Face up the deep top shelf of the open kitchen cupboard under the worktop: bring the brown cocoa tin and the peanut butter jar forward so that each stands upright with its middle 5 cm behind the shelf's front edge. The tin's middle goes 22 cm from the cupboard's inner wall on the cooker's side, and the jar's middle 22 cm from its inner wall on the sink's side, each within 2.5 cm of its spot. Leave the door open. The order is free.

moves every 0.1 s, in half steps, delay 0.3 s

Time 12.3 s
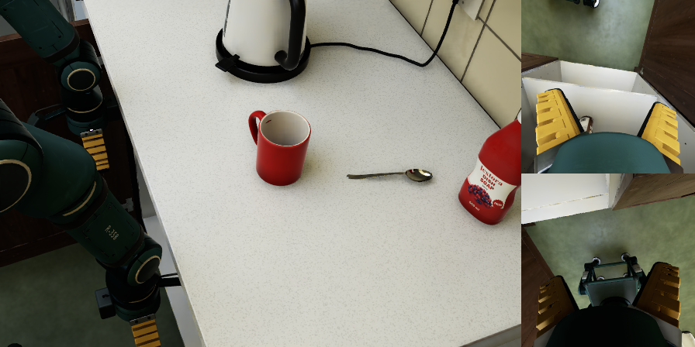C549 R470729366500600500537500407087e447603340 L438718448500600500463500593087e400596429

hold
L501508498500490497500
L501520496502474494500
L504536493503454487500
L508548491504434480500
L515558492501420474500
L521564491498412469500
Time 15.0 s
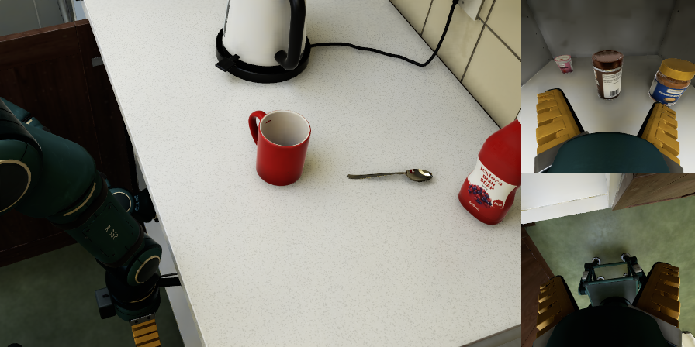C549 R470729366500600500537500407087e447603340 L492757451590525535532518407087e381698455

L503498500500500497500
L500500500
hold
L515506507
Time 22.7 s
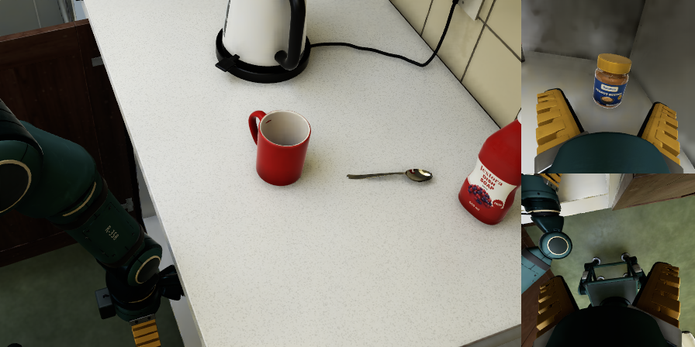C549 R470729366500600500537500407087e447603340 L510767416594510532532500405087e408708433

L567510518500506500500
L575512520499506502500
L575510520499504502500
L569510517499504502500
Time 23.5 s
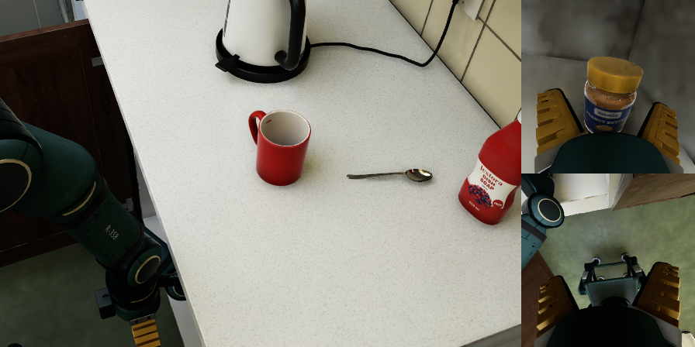C549 R470729366500600500537500407087e447603340 L530770422596510527527500404087e420709417

hold
L500502500500500500460
L500500500500500500460
L500500500500500500460
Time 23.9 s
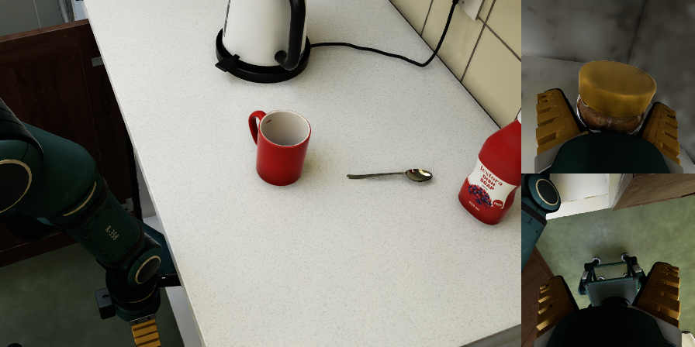C549 R470729366500600500537500407087e447603340 L536771423596511527527500404087e425710407

L500500500500500500460
L500500500500500500490
L500500500500500500490
L500500500500500500490
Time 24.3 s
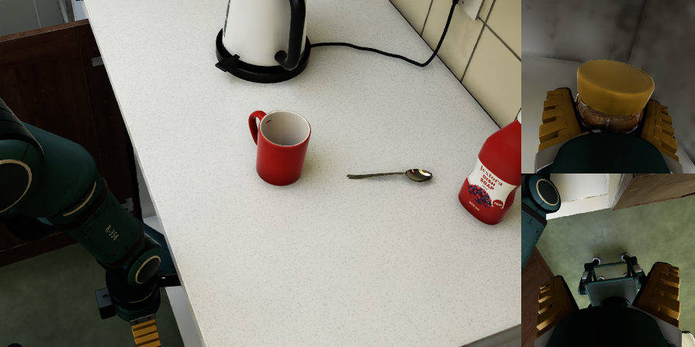C549 R470729366500600500537500407087e447603340 L536771423596511527527500404079e425710406

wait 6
L485488503
L465476504
L441474513500496500500
L426482513
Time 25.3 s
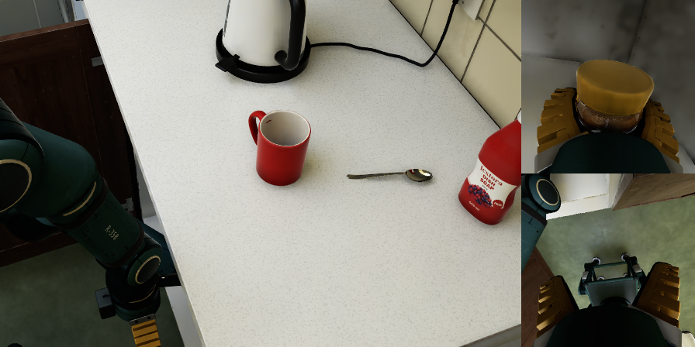C549 R470729366500600500537500407087e447603340 L536771423596511527527500404071e425711406

L417492513501496498500
L415494516501494498500
L415496514501494498500
L420496513501496498500
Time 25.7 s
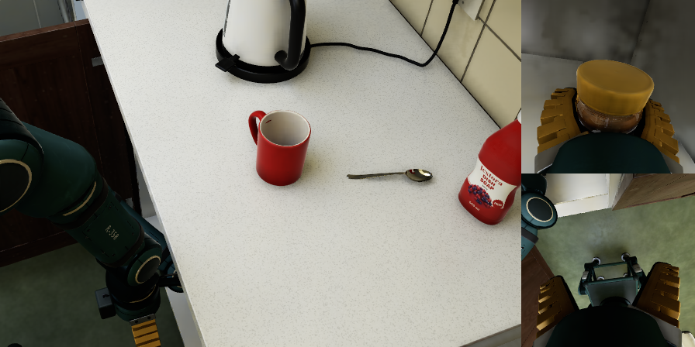C549 R470729366500600500537500407087e447603340 L527768424595512528529499404071e416707425

L424500511501496498500
L434504512501496498500
L454512508
L475514505
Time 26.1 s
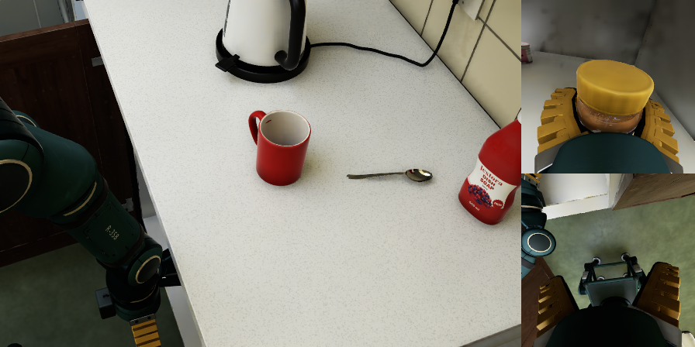C549 R470729366500600500537500407087e447603340 L507768427594512532532500405071e404706438

L490510502
hold
hold
hold
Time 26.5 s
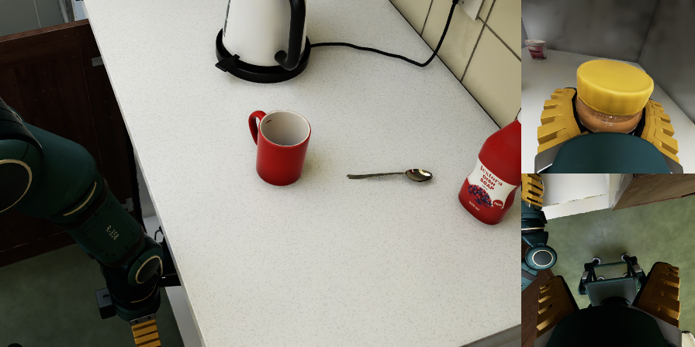C549 R470729366500600500537500407087e447603340 L497770429594511533534500406071e397707442

L500500500500500500510
hold
hold
hold
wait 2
